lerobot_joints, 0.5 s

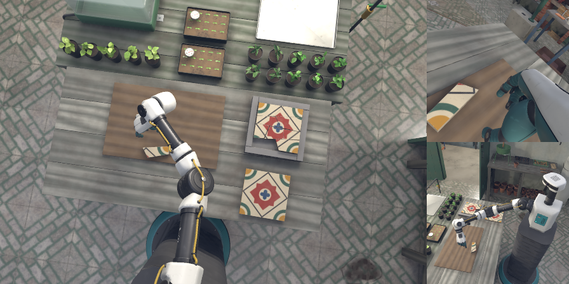R joints 21 56 56 91 -86 -70, 386 -547 916, -10 16 -98, 72 70 4, 38, tips 15 11 124, 15 83 125, 6 44 74, -10 40 66, -22 39 60. Torso joints 439. Base. Camera 76 -528 2042, 5 -9 -99, -89 -45 0
{"j1.pos": 20.5, "j2.pos": 55.5, "j3.pos": 55.9, "j4.pos": 90.8, "j5.pos": -86.1, "j6.pos": -70.1, "grip.pos": 39, "thumb_x.pos": 14.9, "thumb_y.pos": 10.7, "thumb_z.pos": 124.1, "index_x.pos": 15.3, "index_y.pos": 82.8, "index_z.pos": 125.5, "middle_x.pos": 6.3, "middle_y.pos": 43.8, "middle_z.pos": 74.5, "ring_x.pos": -9.9, "ring_y.pos": 40.3, "ring_z.pos": 66.2, "little_x.pos": -21.6, "little_y.pos": 39.4, "little_z.pos": 59.8, "t1.pos": 438.6, "forward.pos": 0.0, "left.pos": 0.0, "turn_left.pos": 0.0}

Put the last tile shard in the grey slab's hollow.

{"j1.pos": 20.4, "j2.pos": 55.7, "j3.pos": 55.7, "j4.pos": 91.1, "j5.pos": -86.0, "j6.pos": -70.4, "grip.pos": 39, "thumb_x.pos": 14.8, "thumb_y.pos": 10.6, "thumb_z.pos": 124.1, "index_x.pos": 15.4, "index_y.pos": 82.6, "index_z.pos": 125.5, "middle_x.pos": 6.3, "middle_y.pos": 43.8, "middle_z.pos": 74.6, "ring_x.pos": -9.9, "ring_y.pos": 40.4, "ring_z.pos": 66.5, "little_x.pos": -21.4, "little_y.pos": 39.4, "little_z.pos": 59.9, "t1.pos": 438.6, "forward.pos": 8.0, "left.pos": 4.2, "turn_left.pos": 5.0}
